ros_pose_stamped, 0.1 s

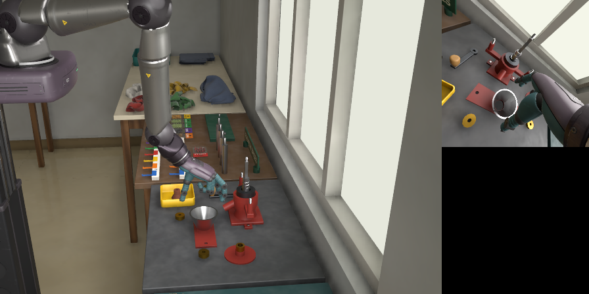R 494 -30 106, 0 0 -100, 100 -2 0, 96, tips 15 -10 124, 24 104 125, 6 104 125, -10 40 66, -22 39 59. Base. Camera 423 -1216 751, 10 92 -38, 99 -10 0
pose: {position: {x: 0.4935, y: -0.0298, z: 0.1058}, orientation: {x: -0.713, y: -0.702, z: 0.000, w: 0.001}}
gripper: {position: 0.0960}
thumb: {thumb_x: 0.0146, thumb_y: -0.0104, thumb_z: 0.1235}
index: {index_x: 0.0239, index_y: 0.1039, index_z: 0.1249}
middle: {middle_x: 0.0059, middle_y: 0.1041, middle_z: 0.1255}
ring: {ring_x: -0.0100, ring_y: 0.0402, ring_z: 0.0660}
little: {little_x: -0.0217, little_y: 0.0386, little_z: 0.0594}
base: {forward: 0.0000, left: 0.0000, turn_left: 0.000}

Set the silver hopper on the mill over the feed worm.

pose: {position: {x: 0.4957, y: -0.0339, z: 0.0777}, orientation: {x: -0.708, y: -0.706, z: -0.002, w: 0.002}}
thumb: {thumb_x: 0.0146, thumb_y: -0.0103, thumb_z: 0.1235}
index: {index_x: 0.0237, index_y: 0.1034, index_z: 0.1249}
middle: {middle_x: 0.0058, middle_y: 0.1042, middle_z: 0.1255}
ring: {ring_x: -0.0100, ring_y: 0.0402, ring_z: 0.0661}
little: {little_x: -0.0210, little_y: 0.0388, little_z: 0.0585}
base: {forward: -0.0002, left: 0.0001, turn_left: 0.000}
